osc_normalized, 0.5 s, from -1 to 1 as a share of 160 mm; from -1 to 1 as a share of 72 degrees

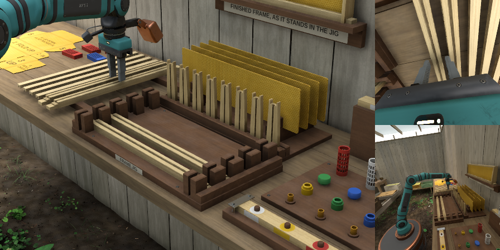R 869 111 881, 0 0 -100, 29 96 0, 38. Base. Camera -499 -1036 1550, 76 50 -43, 54 -84 -2

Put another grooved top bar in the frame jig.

[0.003, -0.007, -0.047, 0.000, 0.000, 0.000, 0.32, 0.000, 0.000, 0.000]
